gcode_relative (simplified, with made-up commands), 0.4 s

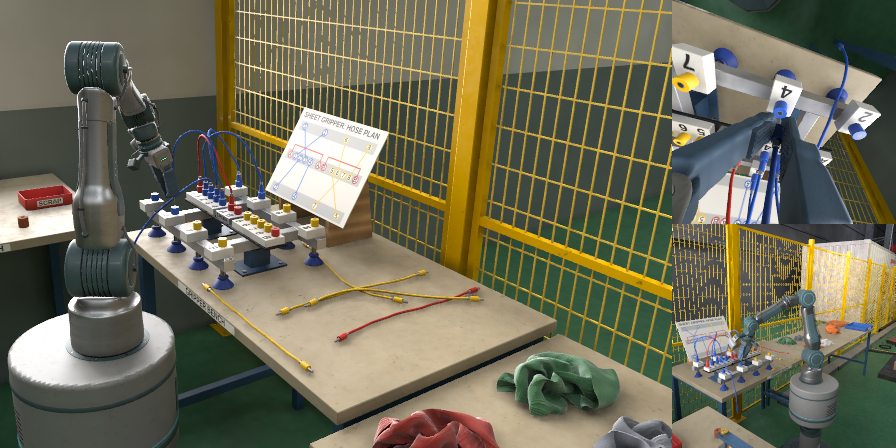R 280 417 1025, 33 10 -94, -19 98 4, 12. Base. Camera -146 -1365 1599, 44 83 -34, 89 -46 4

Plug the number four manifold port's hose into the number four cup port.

G91 G1 X0.3 Y-0.3 Z-1.4 A0.0 B0.0 C0.0 S0.0
